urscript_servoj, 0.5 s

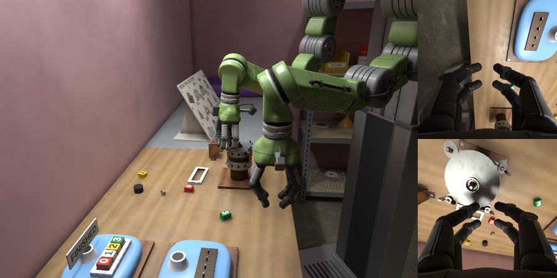R joints -24 4 32 79 123 140 62, 503 -27 150, 10 -1 -99, 7 100 -1, 26, tips 18 -21 146, 18 21 147, -18 21 146, -18 -21 146. L joints 20 -9 72 42 131 133 -90, 501 349 176, 0 0 -100, 93 -36 0, 20, tips 18 18 147, 18 -18 147, -18 -18 147, -18 18 147. Torso joints 806. Base. Camera 768 906 563, -20 -91 -37, -97 23 -4
servoj([-0.4125, 0.0649, 0.5562, 1.3733, 2.1400, 2.4467, 1.0844]) # right
rq_move(203) # right
set_thumb([0.018, -0.021, 0.146]) # right
set_index([0.018, 0.021, 0.147]) # right
set_middle([-0.018, 0.021, 0.146]) # right
set_ring([-0.018, -0.021, 0.146]) # right
servoj([0.3469, -0.1545, 1.2577, 0.7375, 2.2864, 2.3235, -1.5715]) # left
rq_move(215) # left
set_thumb([0.018, 0.018, 0.147]) # left
set_index([0.018, -0.018, 0.147]) # left
set_middle([-0.018, -0.018, 0.147]) # left
set_ring([-0.018, 0.018, 0.147]) # left
set_torso([0.806])
set_base([0.000, 0.000, 0.0000])

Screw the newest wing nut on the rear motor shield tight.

servoj([-0.3603, 0.0012, 0.7093, 1.2445, 2.3049, 2.3952, -0.0830]) # right
set_index([0.018, 0.021, 0.146]) # right
set_base([0.000, 0.000, -0.0001])
